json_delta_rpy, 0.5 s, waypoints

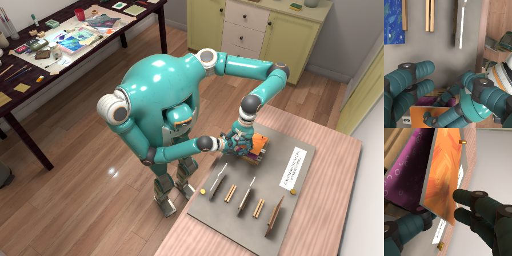R 385 211 87, 42 81 -40, 5 42 91, 11, tips 0 -14 145, 12 13 147, -12 14 147. L 405 95 206, 6 -18 -98, -94 -35 1, 29, tips 0 24 146, 12 -22 147, -12 -23 147. Base. Camera 772 -441 1100, -50 40 -77, 62 78 0

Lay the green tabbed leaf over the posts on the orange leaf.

{"right": {"position": {"x": -11.7, "y": -42.6, "z": 7.2}, "rotation": {"roll": 4.0, "pitch": -2.1, "yaw": -0.3}, "grip": 0.11, "thumb": {"thumb_x": 0.0, "thumb_y": -1.6, "thumb_z": 0.0}, "index": {"index_x": 0.0, "index_y": 2.3, "index_z": 0.0}, "middle": {"middle_x": 0.0, "middle_y": 1.0, "middle_z": 0.0}}, "left": {"position": {"x": 21.4, "y": -128.4, "z": -26.8}, "rotation": {"roll": 10.8, "pitch": 3.7, "yaw": 0.6}, "thumb": {"thumb_x": 0.0, "thumb_y": 0.1, "thumb_z": -0.5}, "index": {"index_x": 0.0, "index_y": -0.2, "index_z": 0.2}, "middle": {"middle_x": 0.0, "middle_y": -0.2, "middle_z": 0.2}}, "base": {"forward": -0.1, "left": 0.1, "turn_left": 0.0}}
